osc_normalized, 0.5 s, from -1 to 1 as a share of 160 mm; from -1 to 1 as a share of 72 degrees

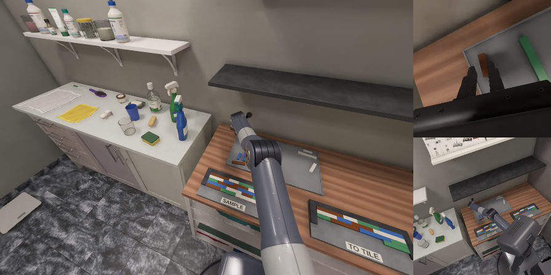R 783 281 874, 52 -7 -85, -14 -99 0, 22. Base. Camera 18 188 1535, 67 29 -69, 40 -92 0

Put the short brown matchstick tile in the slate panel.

[-0.001, -0.009, -0.024, 0.000, 0.000, 0.000, 0.61, 0.000, 0.000, 0.000]
